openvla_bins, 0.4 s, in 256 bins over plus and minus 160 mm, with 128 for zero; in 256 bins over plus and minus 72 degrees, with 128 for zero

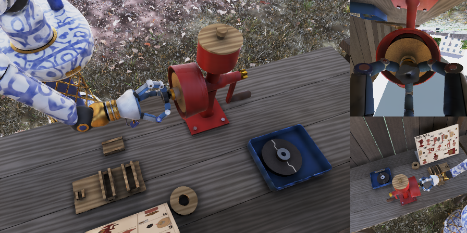R -24 -64 710, 94 -28 18, -30 -95 11, 40, tips 0 -30 132, 25 14 132, -22 14 132. Base. Camera 734, -1 -54 -84

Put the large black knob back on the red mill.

127 128 128 189 110 140 45 128 128 128 128 128 128 128 128 128 128 128 128
